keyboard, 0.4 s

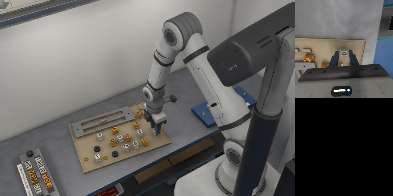R -10 1120 998, 0 100 0, 49 0 -87, 32. Base. Camera 1159, -3 68 73, 100 4 0

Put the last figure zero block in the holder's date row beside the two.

> f7 x32
